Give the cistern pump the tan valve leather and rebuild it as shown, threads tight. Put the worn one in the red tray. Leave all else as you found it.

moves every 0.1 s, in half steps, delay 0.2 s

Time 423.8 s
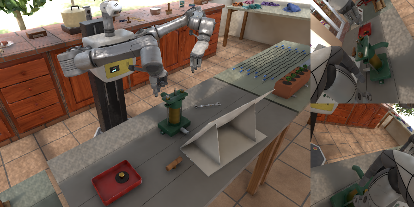C535 R500631459500600501527499596011t515531634i516570635m507547580r489543571e413590454 L551629515500600500543500590012t515469634i516430635m507453580r489457571e563583624

R531502512500464500500e585506538 L498498500500500500500
R531502512500464500500e584500546
R527504514498468500500e575506542
R519506513498474500500
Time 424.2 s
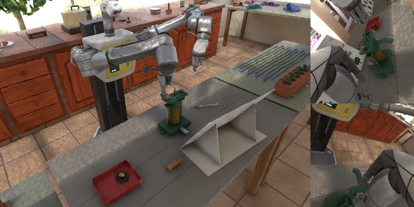C535 R507632462500600501500499600011t515531634i516570635m507547580r489543571e429592460 L553629518500600500533500594012t515469634i516430635m507453580r489457571e562582629

R509506507498484500500
hold
hold
hold
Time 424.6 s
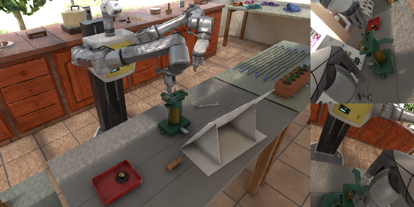C535 R512633464500600501481499598011t515531634i516570635m507547580r489543571e440594466 L553629518500600500533500594012t515469634i516430635m507453580r489457571e562582629

hold
hold
R494498500 L496496500
R492498499 L494496500
hold
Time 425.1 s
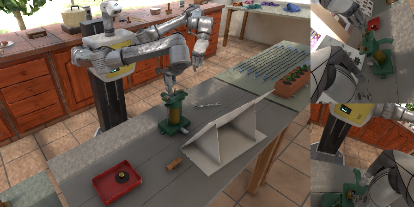C535 R512633464500600500481500598011t515531634i516570635m507547580r489543571e440593466 L553629518500600500533500594012t515469634i516430635m507453580r489457571e562582629

hold
hold
R496514502500498500500
R496526502500496500500
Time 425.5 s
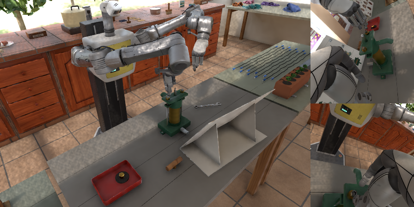C535 R512633463500600500481500598011t515531634i516570635m507547580r489543571e440593466 L552629518500600500533500594012t515469634i516430635m507453580r489457571e562582629

R496530500500496500500
R496522500
hold
R496502502 L496498500
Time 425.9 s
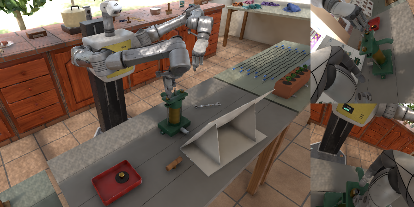C535 R512637463500600500479500598011t515531634i516570635m507547580r489543571e440596465 L552629518500600500533500594012t515469634i516430635m507453580r489457571e562582629

R496498502500500500500
hold
Rt500503500i500499500
R496498500500498500500t501506500i501496500
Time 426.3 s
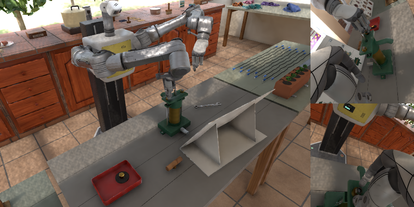C535 R512639464500600500479500598011t515531634i516570635m507547580r489543571e439597465 L552629518500600500533500594012t515469634i516430635m507453580r489457571e562582629

R496498500
R496498500500500500500t501505500i500496500
R496498500500504500500t501504500i500496500
R496498500500502500500t500499500i500496500
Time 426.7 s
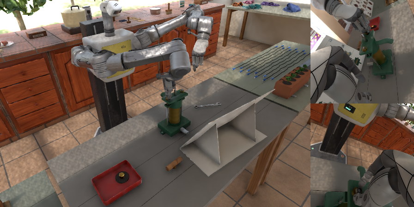C535 R512639463500600500478500597005t516536634i517567635m507547580r489543571e440597465 L552629518500600500533500594012t515469634i516430635m507453580r489457571e562582629

Rt500499500i501495500
R496498502500508500500t501506498i501496498m500500499
R496500502500520500500t501512497i501491497m500500497r500500497e485496493
R496500500500536498500t502517495i502488495m500500496
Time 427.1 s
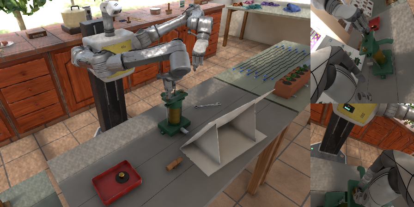C535 R512639463499600500479500598003t516536635i517564636m507547580r489543571e440597465 L552629518500600500533500594012t515469634i516430635m507453580r489457571e562582629

R496498500500550498500t501515495r500500497
R494498500500578500500t501515495i502488495m500500497r500500497e423488460
R496498500500602500500t501514495m500500497r500500497
R494496500500614498500t501514496i502488496m500500497r500500497e383462463
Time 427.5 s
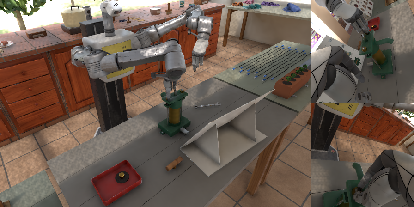C535 R512639463499600500502500600000t517538634i517562635m507547577r489544568e433596461 L552629518500600500533500594012t515469634i516430635m507453580r489457571e562582629

R494496502500616496500t501514495m500500497r500501497
R496498502500616496500t501514495m500500497r500501497e406428499
R496498502502612496500t501514495m500500497r500501497
R496498504502600496500t501514496m500500497r500501497
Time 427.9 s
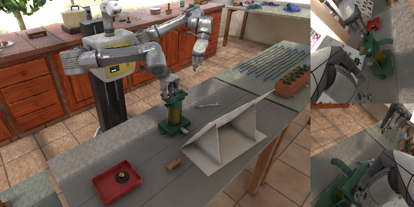C535 R512639463498600499571502571000t517539634i518563635m507547573r489544565e411587455 L552629518500600500533500594012t515469634i516430635m507453580r489457571e562582629

R496498506500590496500t501514496m500500497e484402549
R498498504498586496500t501514495m500501497r500501499e509396565
R498498504498584498500t501514495r500501499
R496498504498586500500t501514495e522474524
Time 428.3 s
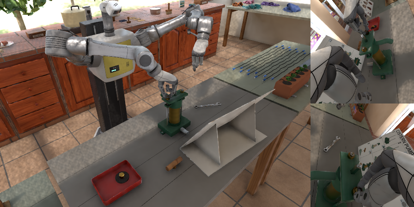C535 R511639463499600501600501506000t517539634i518563635m507548570r489545561e401569461 L552629518500600500533500594012t515469634i516430635m507453580r489457571e562582629

R498498504498592500500t501514495
R498498502498604498500t501513496i502487495
R500498504498612498500t501513496
R500498504498616500500t501514496e601474564
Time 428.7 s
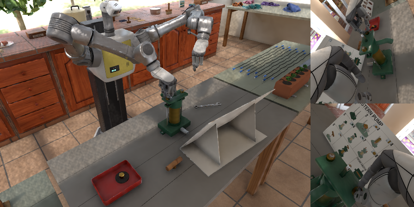C535 R511639463499600501584501446000t517539634i518563635m507548568r489546560e405559468 L552629518500600500533500594012t515469634i516430635m507453580r489457571e562583629

R500498502498616502500t501514496
R500498502496616502500t501514495
R500498502496618502500t501515495i501488496e614512571
R500498502498618504500t501515495
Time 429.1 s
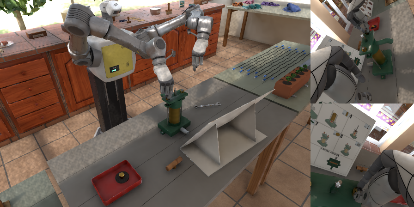C535 R511639463501600502520501402001t517538634i518562635m507548568r489546560e422554480 L552629518500600500533500594012t515469634i516430635m507453580r489457571e562582629

R500498502498618504500t501515495e607540562
R500498500498616502500t501515495
R498498502498596502500t501515495e577554536
R498498502500552502500t501514495
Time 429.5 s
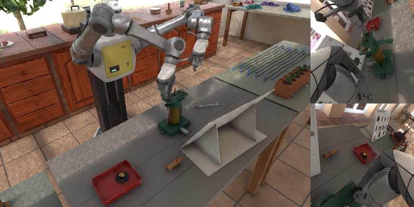C535 R511639463501600501440501420001t517538634i517563635m507548568r489546560e442557492 L552629518500600500533500594012t515469634i516430635m507453580r489457571e562582629

Rt501514495
Rt501513495
Rt501513496
Rt500507498i501492498
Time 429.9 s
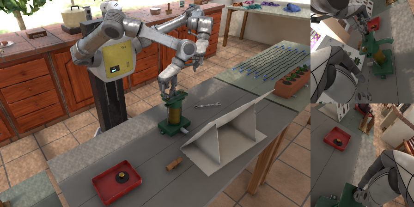C535 R512639464501600500412500453000t517539634i517563635m507548568r489546560e451563496 L552629518500600500533500594012t515469634i516430635m507453580r489457571e562583628

Rt500501500i500499500
Rt500499500i500501500
hold
R496500500500480500500t500499500
R496500498500436500500t500499500i500500499
R496498498500400500500t499496500i499504500
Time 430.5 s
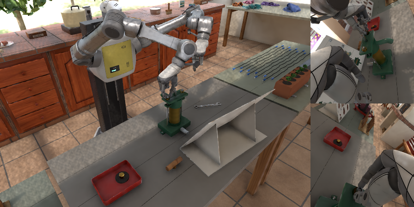C535 R512639464500600500412500452003t516538634i517565636m507548568r489546560e451563496 L552629518500600500533500594012t515469634i516430635m507453580r489457571e562583629

R494496500500384498500t499495500i499506500m500499505r500498505e421450466
R494498502500382498500i499505500r500497507
R496498502500382498500i500501500m500499509r500498509
R498500500502382498500t500499500m499500505e400496431
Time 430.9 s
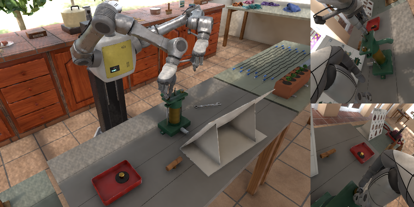C535 R512639463500600500454500411008t516534634i516569636m507548569r489546561e440555492 L552629518500600500533500594012t515469634i516430635m507453580r489457571e562582629

R496500500502382498500t500499500m499501504r500500504
R494500500502382498500m500500502
R494498500502382498500m500500502e406536427
R496498500502388498500m500500502r500500501
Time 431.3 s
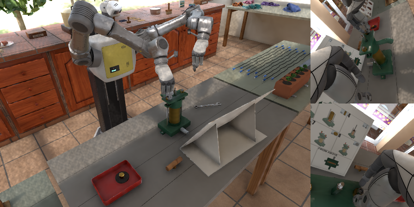C535 R512639464499600500536500407011t516532634i516571636m507547576r489544570e420553480 L552629518500600500533500594012t515469634i516430635m507453580r489457571e562583629

R496498500502400498500m500500502
R498498498504408498500m500500502
R500496498504412498500e476564452
R500498500502414498500e485604433
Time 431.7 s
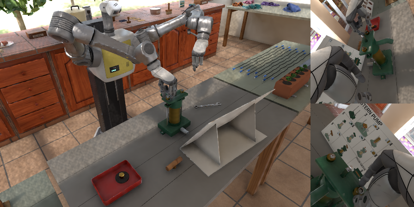C535 R511639464498600499591501459011t515532634i516570636m507547579r489543571e404559468 L552629518500600500533500594012t515469634i516430635m507453580r489457571e562582629

R498500500502412498500e500636428
R496500496504400500500e530644442
R496500498504388502500
R496498502504382502500
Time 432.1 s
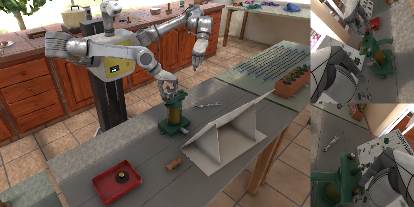C535 R512639464500600499598501520011t515532634i516570636m507547580r489543571e400577457 L552629518500600500533500594012t515469634i516430635m507453580r489457571e562582629

R498498504502382500500
R498498504502382502500e629542538
R498500504502390504500e633514556
R498498506502428504500
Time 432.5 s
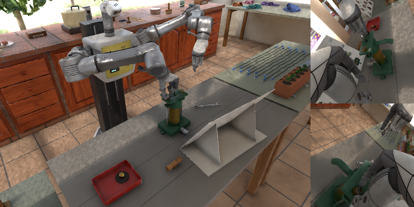C535 R511639463501600499553501585011t515532634i516570636m507547580r489543571e415596453 L552629518500600500533500594012t515469634i516430635m507453580r489457571e562583629

R496498504500470502500
hold
hold
R496500500500500502500t500501500i500498500
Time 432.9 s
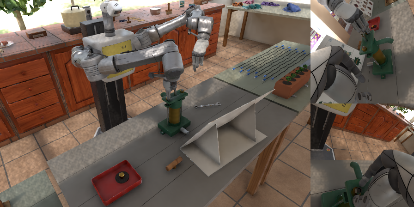C535 R512639464500600500503500600011t515532634i516570636m507547580r489543571e432598460 L553629518500600500533500594012t515469634i516430635m507453580r489457571e562582629

Rt501505500i501495500
Ri501494500
R498498502500502500500t501504500i501494500
Rt501504500i500494500
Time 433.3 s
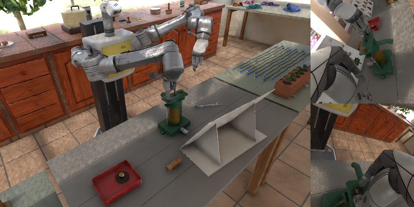C535 R511639463499600500503500600009t516533634i517568636m507547580r489543571e432598460 L552629518500600500533500594012t515469634i516430635m507453580r489457571e562583629

R496498500t500499500i500494500
R496498500500508500500t500502499i500497499
R496498500500520500500t500507498i501492497m500500499r500500498
R496498498500536498500t501514496i502488495m500500496r500500497
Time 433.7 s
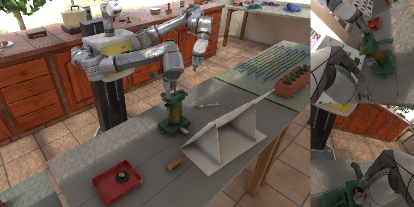C535 R512639464499600500503500600003t516536635i517563636m507547580r489543571e432598460 L552629518500600500533500594012t515469634i516430635m507453580r489457571e562583629

R496498498500550498500t501515495i502486494r500500497e448488478
R494498498500574498500t501515496m500500497r500500497
R496498500500596500500t501514496i503485495m500500497r500500497
R494496500500608498500t501514496m500500497r500500497e400456480
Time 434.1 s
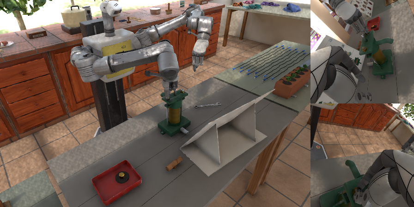C535 R512639463499600500526500596001t516538634i517562635m507547577r489543569e425597457 L552629518500600500533500594012t515469634i516430635m507453580r489457571e562583629

R494496500500610498500t501514495m500500497r500501497
R494498502500604496500t501514495m500500497r500501497e429428510
R496498502500598496500t501513495m500500497r500501497
R496498504500594496500t501513495m500500497r500501497
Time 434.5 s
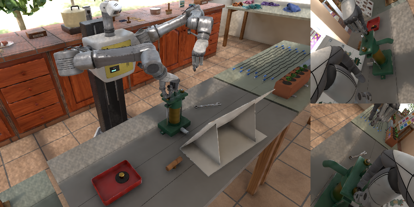C535 R512639463498600500584502555000t517538634i518562636m507547573r489544565e406587453 L552629518500600500533500594012t515469634i516430635m507453580r489457571e562582629

R496498504500594498500t501513496m500500497
R496498504500594498500t501514496m500501497r500501498
R496498504498600498500t501514496r500501499e532458530
R496498504498608498500t501514495r500501499
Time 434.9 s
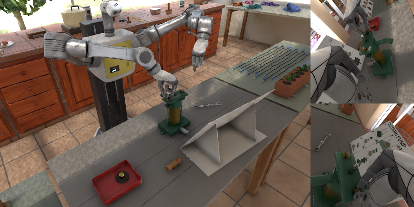C535 R512639463499600501599501490001t516538634i518562636m507547570r489545561e399573459 L552629518500600500533500594012t515469634i516430635m507453580r489457571e562583629

R498498504498610500500t501513496
R498498504498610500500t501513496e590468551
R498498504498610502500t501513496
R500498504498610502500t501514495e607478566
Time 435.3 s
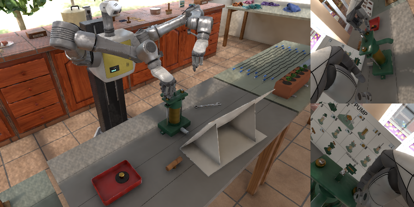C535 R511639463500600501566501425001t516538634i518562636m507548568r489546560e408565465 L552629518500600500533500594012t515469634i516430635m507453580r489457571e562582629

R500498504498610502500t501514495
R500496504496610502500t501514495
R500498502498610504500t501514495
R500498502498610504500t501514495e597528561
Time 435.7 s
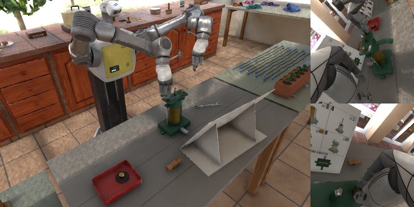C535 R511639463501600501495501400001t516538634i518562636m507548568r489546560e427560477 L552629518500600500533500594012t515469634i516430635m507453580r489457571e562582629

R498498502498610502500t501514495e598524573
R500498504498594502500e584520574
R500496502500554502500
Rt501513496
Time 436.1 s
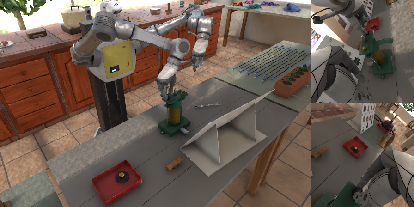C535 R511639463501600500426501433001t516538634i518561636m507548568r489546560e445563488 L552629518500600500533500594012t515469634i516430635m507453580r489457571e562582629

R498498500500502500500
hold
hold
hold
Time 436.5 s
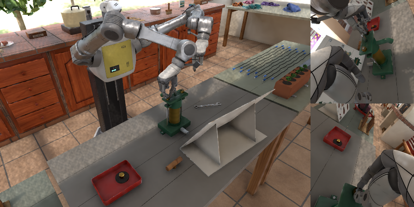C535 R511639463500600500412500452001t517538634i518562636m507548568r489546560e450565494 L552629518500600500533500594012t515469634i516430635m507453580r489457571e562582629

Rt501507498i501491497
R498498500500498500500t500501500i500499500
R498498500500500500500t500499500i500501500
R498500500500494500500
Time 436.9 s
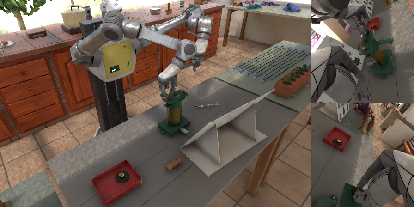C535 R511639464500600500412500452001t517539634i518563636m507548568r489546560e451565494 L552629518500600500533500594012t515469634i516430635m507453580r489457571e562582629

R498500500500454500500t500499500i500500499e480480498
R496500500500412498500t500499500i500500499
R494496502500388498500t499495500i500503500
R494496502500382498500t499494500i499507499m500499505r500498505e414462454
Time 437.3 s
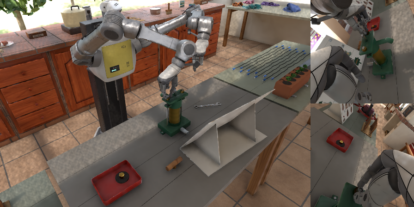C535 R512640463500600500419500442004t516537634i518565637m507548568r489546560e449563494 L553629518500600500533500594012t515469634i516430635m507453580r489457571e562582629

R496496500500382500500i498505499
R496500500502382500500i499502499m500499508r500499506e403490435
R496500500502382498500i499499500m500500505r500499506
R496498502502382496500m500501504r500499506e396522424
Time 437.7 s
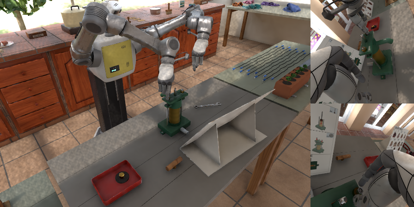C535 R512639463499600500486499401011t515532634i517571635m507547572r489545564e432554486 L552629518500600500533500594012t515469634i516430635m507453580r489457571e562582629

R494498502502382498500m500500502
R496498500502382498500m500500502e413540438
R496498498502392498500m499500502
R496496498504406496500m499500502
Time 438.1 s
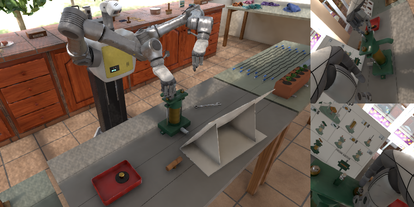C535 R512639464499600500564501423012t515531634i516570635m507548577r489543571e411557472 L552629518500600500533500594012t515469634i516430635m507453580r489457571e562582629

R498496498504412496500m500500502
R500496498502412498500e486586443
R500498500500410498500m500500501e499626430
R496500498502402500500e521648436
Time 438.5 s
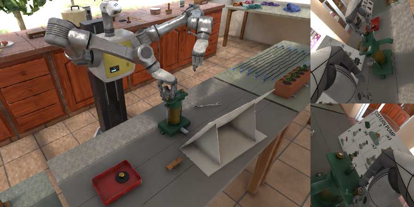C535 R511639464499600500599501483011t515531634i516570635m507547579r489543571e401564464 L552629518500600500533500594012t515469634i516430635m507453580r489457571e562583629

R496500498504390500500
R496498500504382502500
R498496504502380502500
R498498504502382502500e627546532
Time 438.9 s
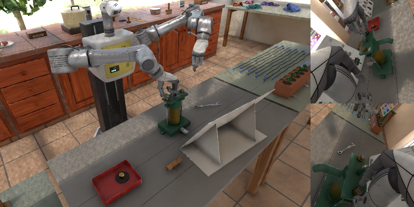C535 R512640463500600499587501550011t515531634i516570635m507547580r489543571e404589452 L552629518500600500533500594012t515469634i516430635m507453580r489457571e562583629

R498500504502384502500e634520552
R498500504502414502500
R496498504500458502500
hold
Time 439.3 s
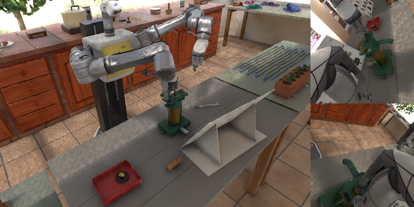C535 R512639463501600500521500598011t515531634i516570635m507547580r489543571e426599457 L552629518500600500533500594012t515469634i516430635m507453580r489457571e562582629

hold
R496498500500500502500
R498500502500498502500t500503500i500496500
R498500502500500500500t500504500
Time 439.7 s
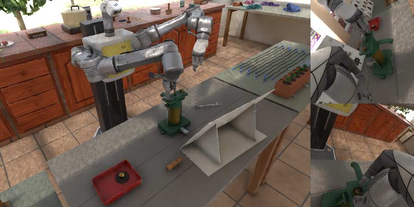C535 R511639463500600500503500600011t515531634i516570635m507547580r489543571e432599460 L552629518500600500533500594012t515469634i516430635m507453580r489457571e562582629

R498498500500504500500i500495500
R496496500500502500500t501503500i501495500
Rt501503500i501495500
R496500502500508500500i501495500
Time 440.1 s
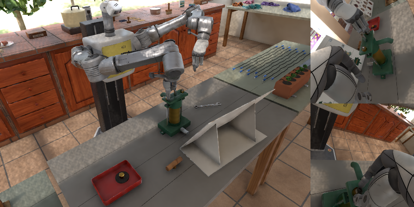C535 R512639463499600500503500600006t516534634i517566635m507547580r489543571e432599460 L552629518500600500533500594012t515469634i516430635m507453580r489457571e562583629

R496500500500520500500t501503501i500499500
R496498498500536500500t500504499i500495498e467494485
R496498498500550498500t501509497i501490496m500500497r500500497
R496498500500574498500t501513495i502485494e423484470
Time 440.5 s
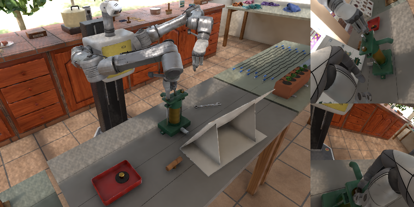C535 R512639464499600500510500600003t516536634i517563636m507547580r489543571e430599459 L552629518500600500533500594012t515469634i516430635m507453580r489457571e562582629

R496498500500596498500t501513496m500500496r500500497
R494496500500608498500t501513496m500500497r500500497e398454480
R494496500500610498500t501513496m500500497r500500497
R494498500500606496500t501513496m500500497r500500497
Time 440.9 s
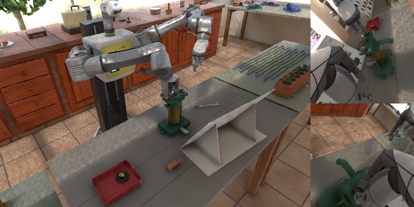C535 R512640463498600499556501583001t516537634i517561635m507547577r489544568e415595454 L552629518500600500533500594012t515469634i516430635m507453580r489457571e562582629

R496498502500602496500t501513496m500500497r500501497e452416524
R496496502500598496500t501513496m500500497r500501497
R496496504500594498500t501513496m500500497r500501497e495424537
R496498504500594498500t501513496m500500497
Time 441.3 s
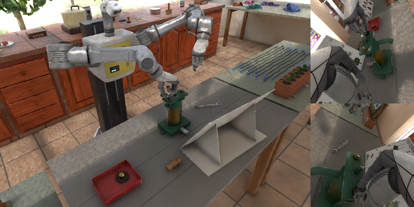C535 R512640463498600500598502521001t516537634i517562635m507548573r489544564e400580455 L552629518500600500533500594012t515469634i516430635m507453580r489457571e562582629

R496498504498602498500t501513496m500500497r500501498
R496498504498608498500t500512496m500501497e557466534
R498496504498610500500t500512496r500502499
R498496504496608500500t500512496
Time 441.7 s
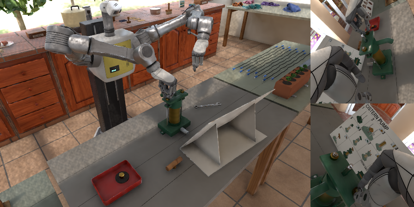C535 R511640463499600502589501454001t517538634i517562635m507548570r489545561e402568462 L552629518500600500533500594012t515469634i516430635m507453580r489457571e562582629

R498498504496610502500t500512496e601472560
R500496504496610502500t500512496
R500496504498610502500t500512496
R500498502498610502500t500512496e604502568
